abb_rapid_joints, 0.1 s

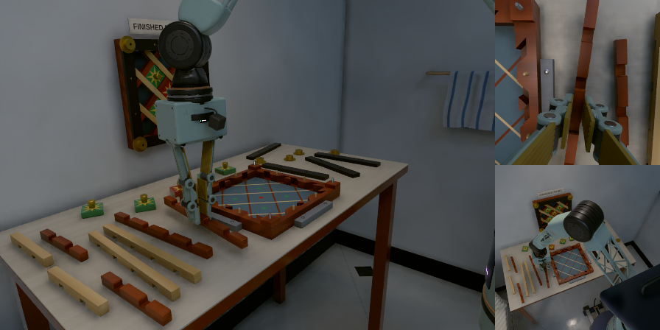R joints -35 39 107 0 34 43, 635 429 47, 0 0 -100, 13 99 0, 15. Torso joints 23. Base. Camera 92 876 359, 64 -71 -29, -75 -66 -3
MoveAbsJ [-35.3,38.8,107.2,0.4,34.1,42.6], vmax, fine, tool0;
g_MoveTo 14.7;
Set_torso [22.9];
Set_base [0.0,0.0,0.0];

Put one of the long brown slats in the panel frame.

MoveAbsJ [-34.7,35.7,106.7,0.4,37.7,43.5], vmax, fine, tool0;
g_MoveTo 0.1;
Set_base [-0.1,0.0,0.0];
